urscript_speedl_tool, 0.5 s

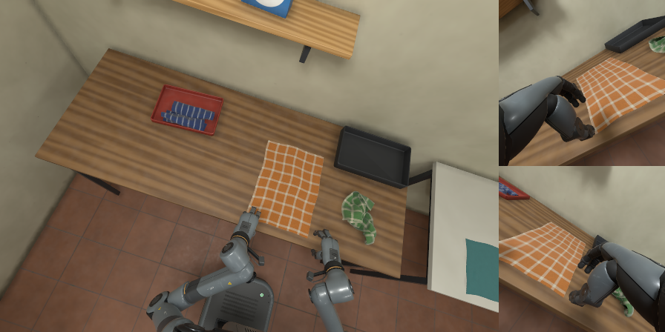R 379 991 38, -8 97 21, 28 -18 94, 50, tips 17 14 124, 27 80 125, 6 80 125, -13 41 67. L 127 990 111, 19 97 13, -27 18 -95, 50, tips 17 -14 124, 27 -80 125, 6 -80 125, -13 -40 67. Base. Camera 1146, 11 94 33, 99 -11 0

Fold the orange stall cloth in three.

speedl(in_tool([0.023, 0.025, 0.086, 0.21, -0.08, 0.03]), a=5) # right
rq_move(150) # right
set_thumb([0.000, 0.007, 0.000]) # right
set_index([-0.001, -0.006, 0.000]) # right
set_middle([0.000, -0.006, 0.000]) # right
set_ring([0.000, 0.000, 0.000]) # right
speedl(in_tool([0.005, -0.024, 0.084, -0.21, -0.09, -0.02]), a=5) # left
rq_move(149) # left
set_thumb([0.000, -0.007, 0.000]) # left
set_index([0.000, 0.006, 0.000]) # left
set_middle([0.000, 0.005, 0.000]) # left
set_ring([0.000, 0.000, 0.000]) # left
set_base([0.000, 0.000, 0.000])
